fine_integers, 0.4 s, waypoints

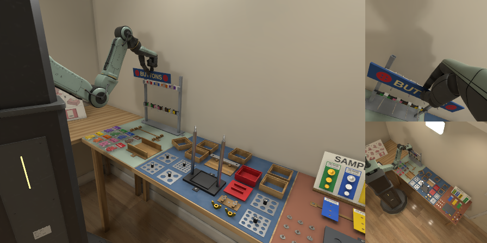R 246 -658 381, 2 -20 -98, 6 -98 21, 0, tips 19 47 148, 22 64 149, 8 54 76, -14 52 67. Base. Camera -827 -32 552, 72 -60 -36, -63 -78 4
24647,-65782,38127,29334,879,249,0,1940,4731,14753,2249,6423,14911,805,5399,7560,-1359,5221,6702,0,0,0

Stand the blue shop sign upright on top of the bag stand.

24706,-72110,43923,30129,824,-169,0,2154,6284,14153,2526,4805,14227,803,5397,7543,-1358,5230,6705,-1,0,1
